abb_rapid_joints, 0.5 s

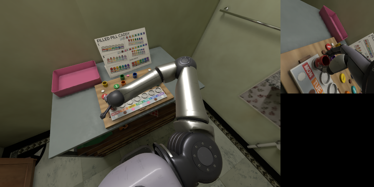R joints 104 38 68 128 51 65 -95, 432 5 84, 0 0 -100, 96 29 0, 29, tips 14 17 104, 20 59 105, 5 59 105, -8 36 47. Torso joints 769. Base. Head -26 55. Camera 116 -33 591, 51 -25 -82, -44 -90 0
MoveAbsJ [103.5,38.4,68.0,128.0,51.4,64.8,-94.9], vmax, fine, tool0;
g_MoveTo 29.2;
Set_thumb [13.6,17.2,104.3];
Set_index [19.8,59.0,105.5];
Set_middle [5.2,59.0,105.1];
Set_ring [-8.4,35.6,46.6];
Set_torso [769.0];
Set_base [0.0,0.0,0.0];
Set_head [-26.1,55.0];

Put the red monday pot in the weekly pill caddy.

MoveAbsJ [101.7,38.3,66.3,127.8,48.1,64.0,-93.4], vmax, fine, tool0;
g_MoveTo 14.3;
Set_thumb [13.9,30.8,101.3];
Set_index [18.8,51.3,103.9];
Set_middle [5.1,51.7,102.9];
Set_ring [-8.3,36.1,46.6];
Set_base [-0.1,-0.1,0.0];
